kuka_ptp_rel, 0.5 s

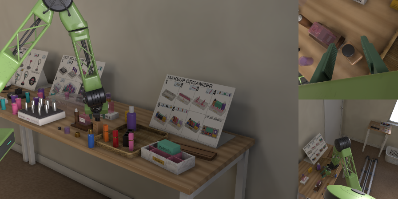R joints -11 35 134 86 46 15, 598 282 82, -6 72 -69, 100 9 0, 52. Torso joints 552. Base. Camera 832 -1494 745, 2 95 -31, 100 -2 0

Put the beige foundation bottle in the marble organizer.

GRIP(0.0)
